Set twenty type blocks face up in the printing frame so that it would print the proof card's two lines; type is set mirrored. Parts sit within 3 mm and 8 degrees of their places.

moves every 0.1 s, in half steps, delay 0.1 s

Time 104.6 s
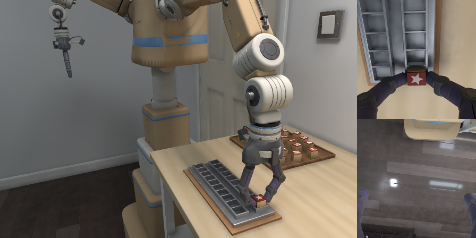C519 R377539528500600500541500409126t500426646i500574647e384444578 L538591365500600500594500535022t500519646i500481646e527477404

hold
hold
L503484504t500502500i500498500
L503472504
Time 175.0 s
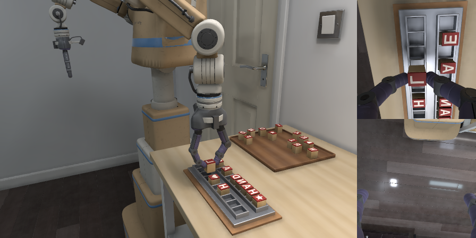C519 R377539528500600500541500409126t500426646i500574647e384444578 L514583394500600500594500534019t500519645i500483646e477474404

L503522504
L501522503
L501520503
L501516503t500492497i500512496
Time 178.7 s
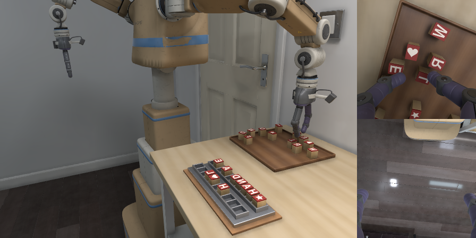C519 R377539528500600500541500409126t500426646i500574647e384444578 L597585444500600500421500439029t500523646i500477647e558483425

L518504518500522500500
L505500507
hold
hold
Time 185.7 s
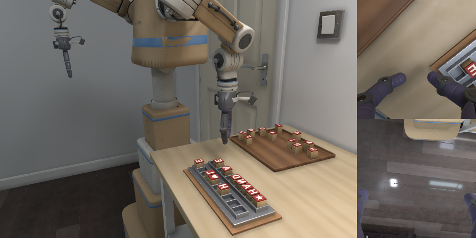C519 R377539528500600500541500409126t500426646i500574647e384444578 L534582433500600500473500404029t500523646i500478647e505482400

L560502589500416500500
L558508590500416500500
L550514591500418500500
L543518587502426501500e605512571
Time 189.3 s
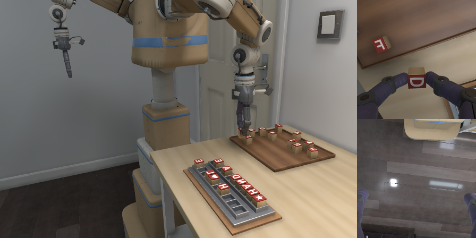C519 R377539528500600500541500409126t500426646i500574647e384444578 L546579437500600500494501400019t500518645i500483646e521482402

L455498412500586500500e385498493
L450500412498586499500
L449502416497584501500
L447506424497580501500
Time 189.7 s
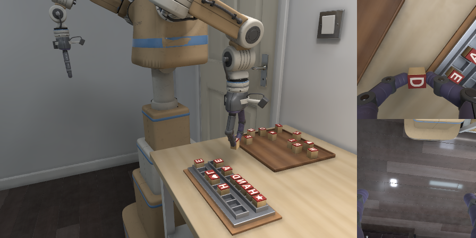C519 R377539528500600500542500409126t500426646i500574647e384445578 L536580418500600501437501422019t500518645i500483646e497481400

L448508431497576501500
L459508448498558499500
L472504466500538500500
L488500485500518500500
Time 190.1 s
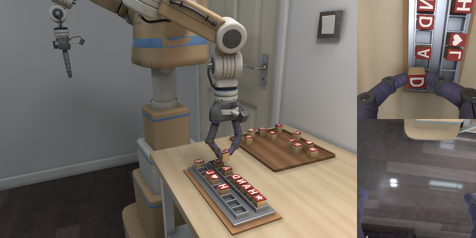C519 R377539528500600500541500409126t500426646i500574647e384444578 L526582405500600500408501461019t500518645i500483646e483481402

L496498498497506501500
hold
hold
L501508503
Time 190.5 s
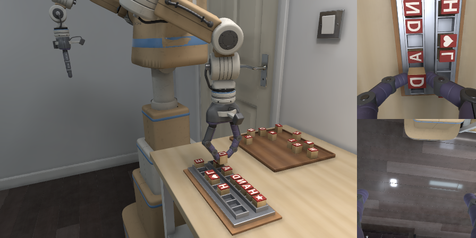C519 R377539528500600500541500409126t500426646i500574647e384444578 L524582403500600500406500467019t500518645i500483646e481481403

L504518502
L504524502500500500500
L503524504
L501520503
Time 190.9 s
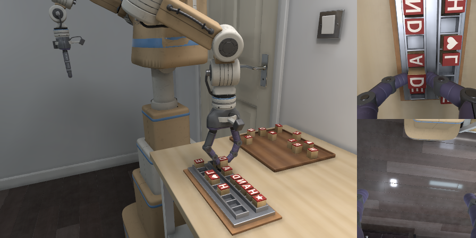C519 R377539528500600500541500409126t500426646i500574647e384444578 L525587403500600500406500466019t500518645i500483646e482484403

L501516503t500491497i500513496
L501512503t500497499i500504499
Lt500501500i500499500
L501500503t500503500i500497500
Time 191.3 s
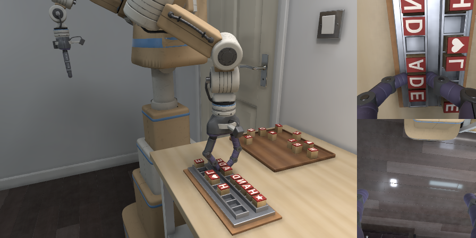C519 R377539528500600500541500409126t500426646i500574647e384444578 L525590403500600500406500466020t500519645i500483646e483486403

Lt500504500i500496500
hold
Li500497500
L501494503t500501500i500497500
L501486503t500501500
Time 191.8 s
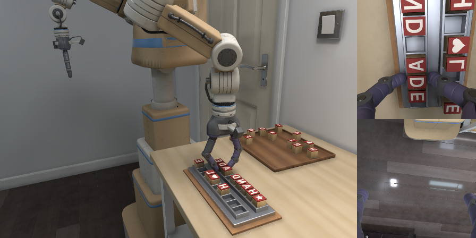C519 R377539528500600500541500409126t500426646i500574647e384444578 L525591403500600500406500466029t500523645i500478646e483487403

L501476503
L501464503
L503460504500498500500i500501500
L508466511500488500500t500497500i500506499
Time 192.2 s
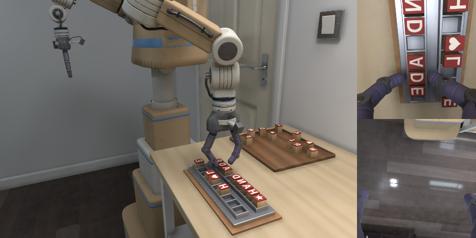C519 R377539528500600500541500409126t500426646i500574647e384444578 L525587403500600500406500466032t500524645i500476646e482484403

L517478520500472500500t500501501i500501500
L530488533500450500500t500497500i500505499
L538492544500432500500t500501500i500498500
L543494553500422500500
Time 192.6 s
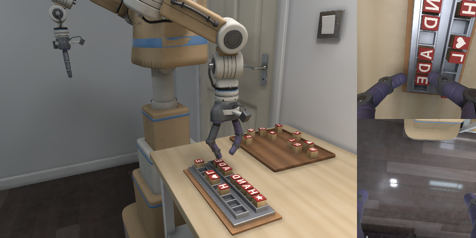C519 R377539528500600500541500409126t500426646i500574647e384444578 L528582407500600500415500448028t500523646i500479646e485481402

L545496557500416500500i500497501
L544498558502414501500
L543498560500414500500
L541498561500414500500
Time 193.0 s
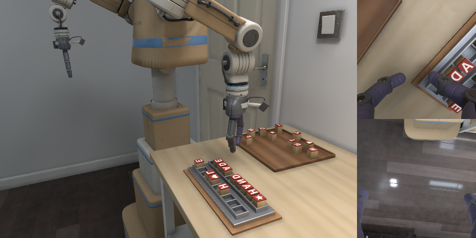C519 R377539528500600500541500409126t500426646i500574647e384444578 L537582418500600500459500409030t500524646i500477647e498481400

L538496562500414500500
L538496562500414500500
L537496564500416500500
L536498566502414501500
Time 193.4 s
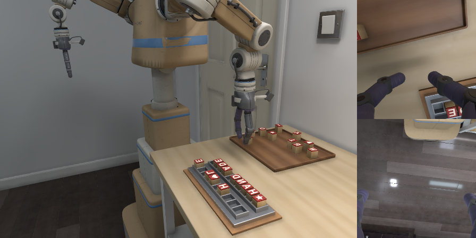C519 R377539528500600500541500409126t500426646i500574647e384444578 L545582430500600500520500402031t500524646i500477647e513482400

L533498564500414500500
L532498566500414500500
L531496567500414500500
L529496566502414501500
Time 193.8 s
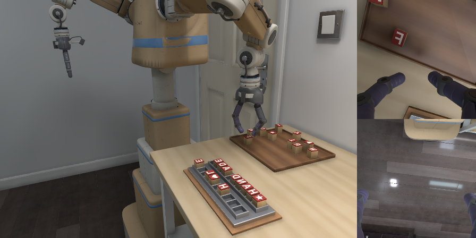C519 R377539528500600500541500409126t500426646i500574647e384445578 L552582443500600499574500433031t500524646i500477647e531483405

L526498567502414501500
L525504566500416500500
L524508568500416500500
L522514567500420500500e565504558
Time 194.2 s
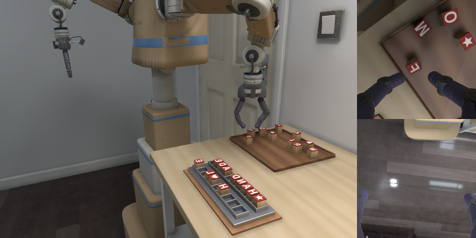C519 R377539528500600500541500409126t500426646i500574647e384445578 L558582457500600500600500490031t500524646i500477647e547483415

L519518564502424501500e558502559
L515516550500438500500e544504547
R501498503 L509510531500460500500
L504504518500480500500
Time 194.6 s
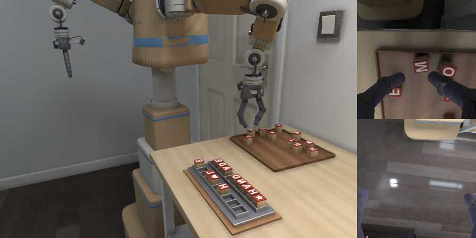C519 R377539528500600500541500409126t500426646i500574647e384444577 L562586469500600499591500542031t500524646i500477647e559484427

hold
hold
hold
L501512503500500500500
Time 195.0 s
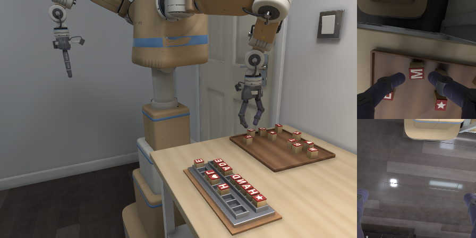C519 R377539528500600500541500409126t500426646i500574647e384444577 L562587471500600500587500550031t500524646i500477647e561485429

L501524503
L502528501
L502524501t500496501i500505500
L501514503
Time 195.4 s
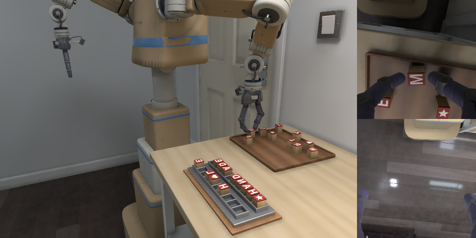C519 R377539528500600500541500409126t500426646i500574647e384444577 L563592471500600500587500550030t500524646i500477647e561487430

L499506502t500495500i500505500
Lt500497499i500504499
Lt500493497i500510496
Lt500489496i500516494
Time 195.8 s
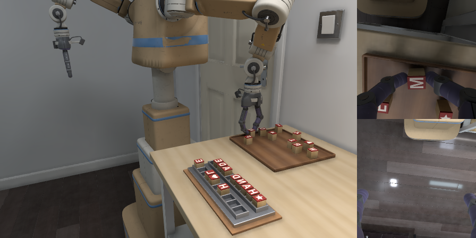C519 R377539528500600500541500409126t500426646i500574647e384444577 L562593471500600500587500550022t500519646i500481647e562488431

hold
L501494503i500516494
L501480503
L501464503i500515495
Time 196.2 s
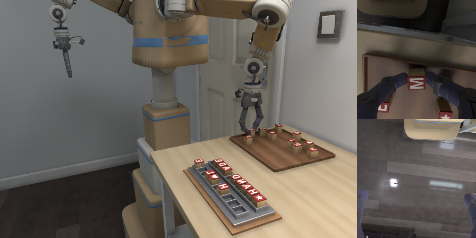C519 R377539528500600500541500409126t500426646i500574647e384444577 L562593471500600500587500550019t500518646i500483646e562488430

L501450503
L502446501500502500500
L498456490500512500500
L496468478500528500500t500491497i500513495
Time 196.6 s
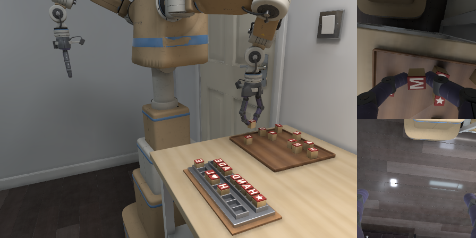C519 R377539528500600500541500409126t500426646i500574647e384444577 L562583471500600500587500549019t500518646i500483646e560484427

L492480458500550500500t500492497
L490488441499568502500i500512495
L485494432499578502500i500512496
L483496428500584500500
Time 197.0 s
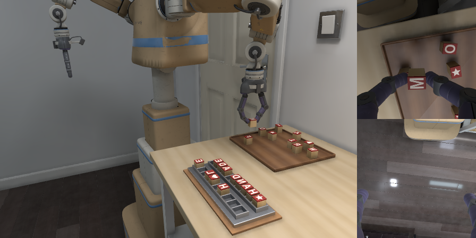C519 R377539528500600500541500409126t500426646i500574647e384444577 L560580461500600500599500512019t500518646i500483646e551482418

L481498427498586499500
L479498427497588501500i500513495
L478498428499586502500
L475498429500586500500
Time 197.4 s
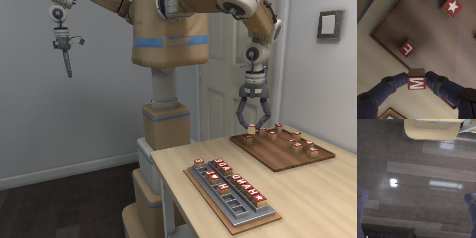C519 R377539528500600500541500409126t500426646i500574647e384444578 L556579445500600500587500451019t500518646i500483646e535482407

L473498430498584499500
L471498429498586499500e414504479
L471498429497586501500e417506482
L471498434499584502500e420508489
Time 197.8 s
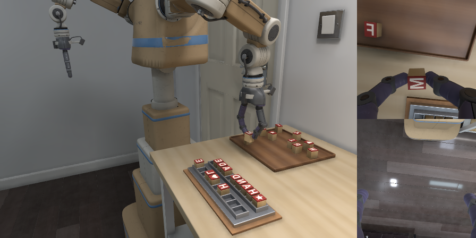C519 R377539528500600500541500409126t500426646i500574647e384444578 L550580429500600500541500409019t500518646i500483646e517482401

L469496433500584500500e428500495
L466496434498586499500e431500499
L464496430497586501500
L464498434500586500500
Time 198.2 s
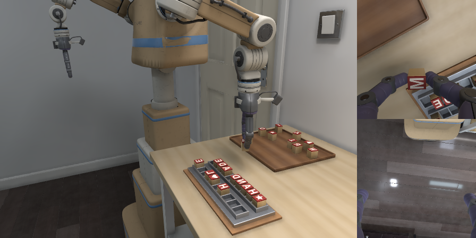C519 R377539528500600500541500409126t500426646i500574647e384444578 L543579414500600500480500402019t500518646i500483646e502483400

L465500437498584499500
L462502438497584501500
L461506440499582502500
L462510443500578500500
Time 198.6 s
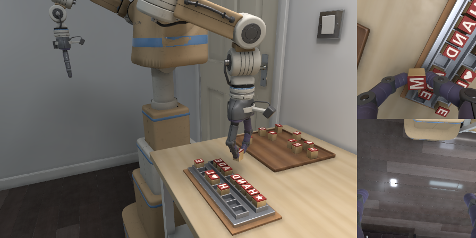C519 R377539528500600500541500409126t500426646i500574647e384444578 L535580401500600500427500432019t500518646i500483646e490484401

L470508458498560499500
L481504472497540501500
L492500489499520502500
L498498499
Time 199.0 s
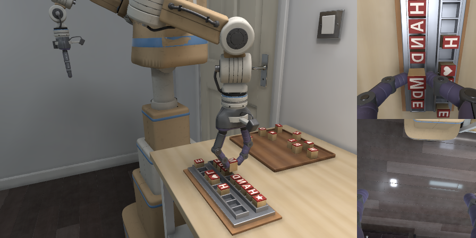C519 R377539528500600500541500409126t500426646i500574647e384444578 L529582392500600500406500465019t500518646i500483646e485486402

L501498503
hold
L501498503
L503506504498498499500
L504516502498496499500
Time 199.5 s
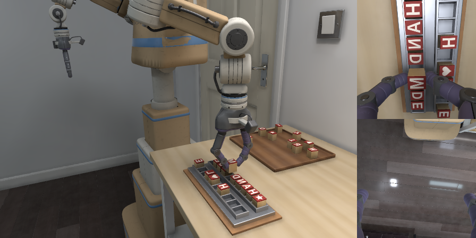C519 R377539528500600500541500409126t500426646i500574647e384444578 L529583392500600501406500466019t500518646i500483646e484486402

L502522501
L501522503
L501520503
L501518503t500494498i500510497
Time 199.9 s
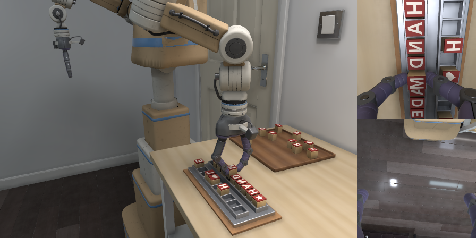C519 R377539528500600500541500409126t500426646i500574647e384444578 L529587392500600500407500464019t500518646i500483646e485489402

L501512503t500498499i500503499
L501506503t500501500i500499500
Lt500503500i500497500
Lt500505500i500495500
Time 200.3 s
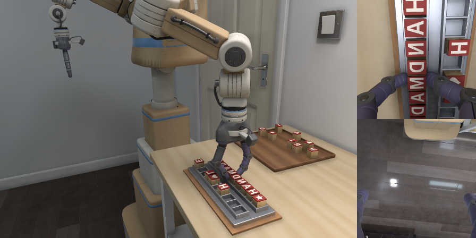C519 R377539528500600500541500409126t500426646i500574647e384444578 L529591392500600500407500464021t500519646i500482646e486490402

hold
hold
L501486503i500498500
L501474503
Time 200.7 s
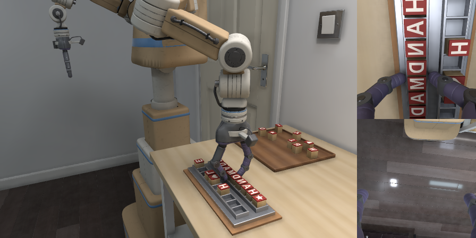C519 R377539528500600500541500409126t500426646i500574647e384444578 L529591392500600500407500464031t500524646i500477646e486491402

L499464502i500499500
L502460505500498500500i500501500
L512466513500488500500t500497499i500506498
L527478523500474500500t500501500i500501500
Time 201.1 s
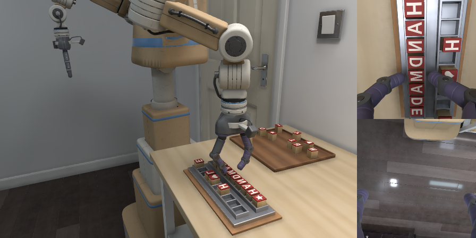C519 R377539528500600500541500409126t500426646i500574647e384444578 L529585392500600500407500464032t500524646i500476647e485487402

L544488538501452503500t500497500i500504499
L559492552499434502500t500500501i500498501
L567494563500422500500
L567496568500418500500
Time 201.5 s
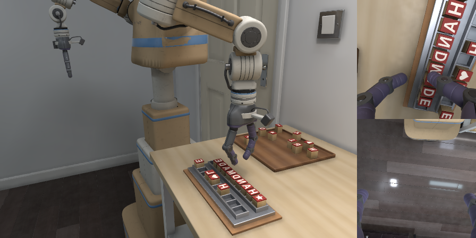C519 R377539528500600500542500409126t500426646i500574647e384444578 L537582399500600500423500436026t500522646i500480646e492485401

L565498571500418500500
L563498575502416501500
L557496578502418501500
L555496582500418500500
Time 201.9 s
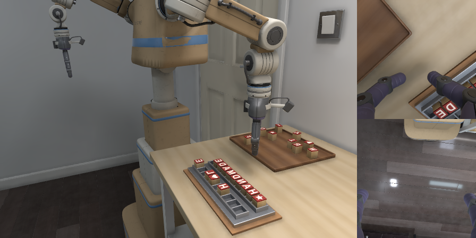C519 R377539528500600500541500409126t500426646i500574647e384444578 L551582413500600499472499404029t500523646i500478646e508484400

L550496582501420498500
L548498583502418501500
L542498584502418501500
L541498588500418500500
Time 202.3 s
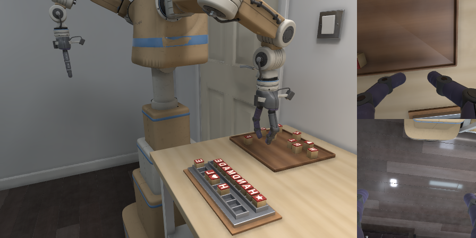C519 R377539528500600500541500409126t500426646i500574647e384444578 L561582430500600500532500405029t500523646i500478647e526483404

L537496591501418498500
L531496590502418501500
L527502592502416501500
L524508590500420500500
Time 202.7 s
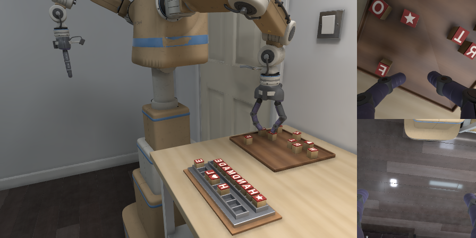C519 R377539528500600500541500409126t500426646i500574647e384444578 L568582446500600500576500435029t500523646i500478647e544482413

L520514589500424500500
L516518587500426500500
L510516568502442501500
L506510546503462499500e527498536
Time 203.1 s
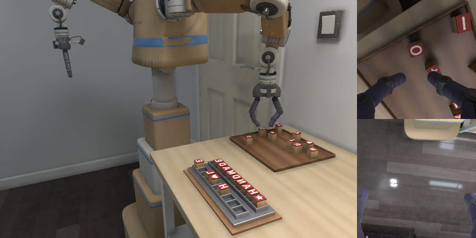C519 R377539528500600500541500409126t500426646i500574647e384444578 L573585467500600499600500494029t500523646i500478647e560483427

L502504523501480498500e514496521
L502500510500494500500e504498505
hold
hold
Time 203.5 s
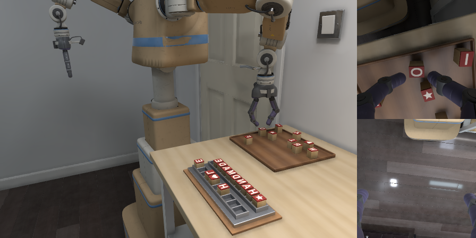C519 R377539528500600500541500409126t500426646i500574647e384444577 L574587473500600500599500512029t500523646i500478647e564483433

L500510500
L501524498
L502528501
L502524501t500495500i500505500
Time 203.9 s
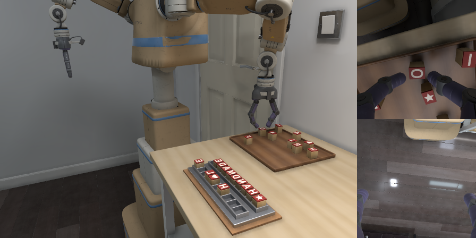C519 R377539528500600500541500409126t500426646i500574647e384444577 L574588472500600500599500512029t500523646i500478647e564484433

L501514503
L501506503t500495500i500505500
L501500503t500496498i500506498
Lt500491497i500513495
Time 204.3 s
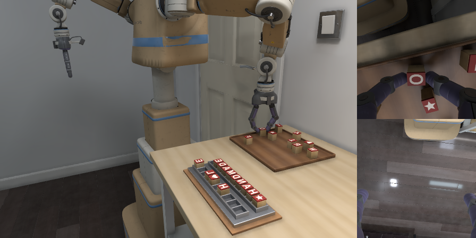C519 R377539528500600500541500409126t500426646i500574647e384444577 L574593472500600500599500512022t500519646i500481647e564486434

Lt500489495i500517493
Lt500491496i500515494
L501496503t500490497i500515495
L501480503t500490497
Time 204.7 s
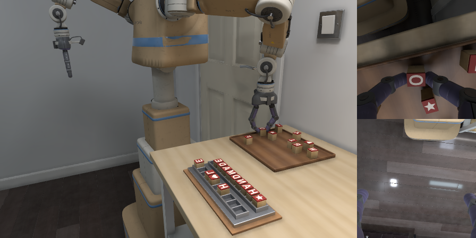C519 R377539528500600500541500409126t500426646i500574647e384444577 L574593472500600500599500512019t500518645i500482646e564486434

L501464503t500489496i500517494
L501450503i500516494
L500446500t500490497i500515495
L497454483t500491497i500514495
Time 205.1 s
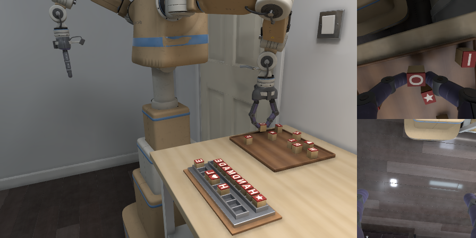C519 R377539528500600500541500409126t500426646i500574647e384444577 L574587472500600500599500512019t500518646i500482646e563483432

L493468461500498500500t500492497i500513495
L486480430500496500500i500512496
L477488403499494502500t500493497
L467494389499492502500i500511496
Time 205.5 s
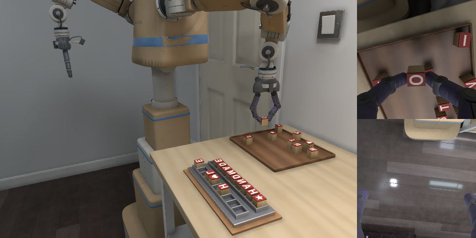C519 R377539528500600500541500409126t500426646i500574647e384444577 L572580464500600501599500513019t500518646i500482646e556480423

L458498384498492499500
L449498389498492499500i500512496
L440498393497492501500
L430498399499492502500t500491497i500513495
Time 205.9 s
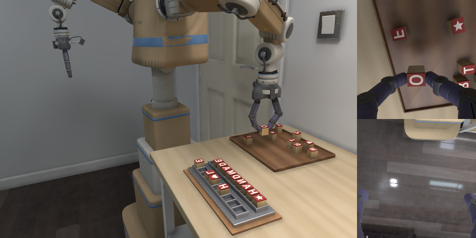C519 R377539528500600500542500409126t500426646i500574647e384444577 L564580440500600501598500519019t500518646i500482646e533482406

L423498405500490500500
L414498409498490499500
L406498416497492501500e370496495
L400498427497492501500
